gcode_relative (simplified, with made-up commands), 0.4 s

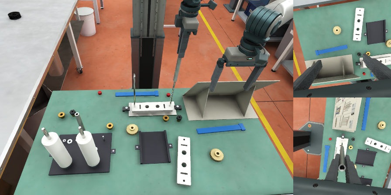R 446 97 1145, 0 0 -100, 100 1 0, 17. L 623 260 1108, 0 0 -100, 0 -100 0, 128. Base. Camera 1111 -111 1602, -67 7 -74, 7 100 4

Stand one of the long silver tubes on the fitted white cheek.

T1 G91 G1 X0.3 Y-0.4 Z-74.2 A0.0 B0.0 C0.0 S0.4
